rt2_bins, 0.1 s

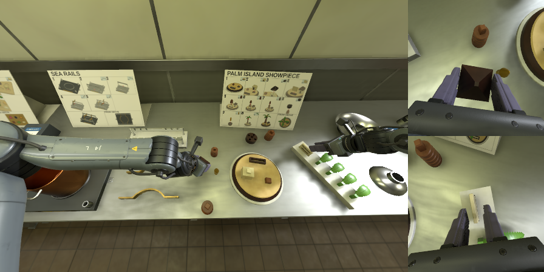R 532 -524 88, 41 19 -89, 42 -91 0, 28. L 470 3 78, 39 -33 -86, -64 -77 0, 55. Base. Camera 231 -1 636, 56 -1 -83, -2 -100 0

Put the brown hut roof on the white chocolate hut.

0 128 128 128 128 128 128 179 125 114 138 129 128 139 119 128 128 128
